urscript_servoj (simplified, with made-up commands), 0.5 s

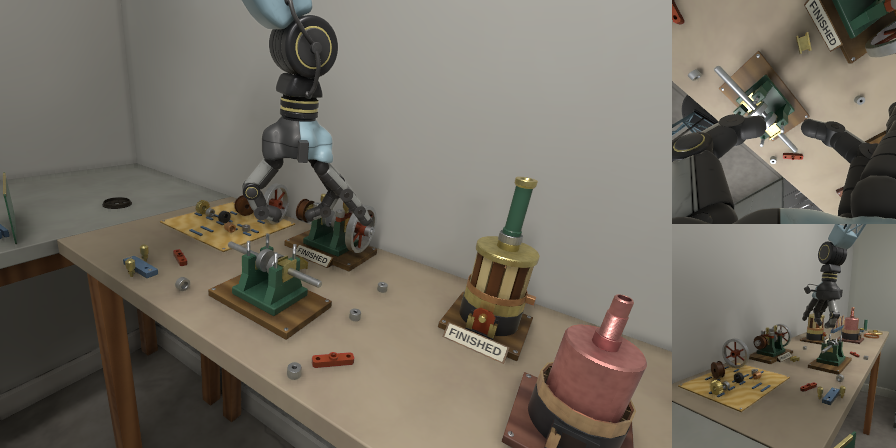R joints -4 29 -26 117 25 37 13, 622 -161 1012, 5 3 -100, 61 -79 1, 40, tips 0 -33 158, 30 124 157, 0 31 160, -30 124 157. Torso joints 568. Base. Camera 68 -464 1253, 87 35 -36, 40 -91 9
servoj([-0.0735, 0.5120, -0.4560, 2.0335, 0.4428, 0.6507, 0.2317])
rq_move(187)
set_thumb([0.000, -0.033, 0.158])
set_index([0.030, 0.124, 0.157])
set_middle([0.000, 0.031, 0.160])
set_ring([-0.030, 0.124, 0.157])
set_torso([0.568])
set_base([0.000, 0.000, 0.0000])

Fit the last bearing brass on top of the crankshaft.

servoj([0.1564, 0.5455, -0.1611, 1.9289, 0.3472, 0.6505, -0.6041])
rq_move(186)
set_ring([-0.030, 0.124, 0.158])
set_base([0.000, 0.000, 0.0003])
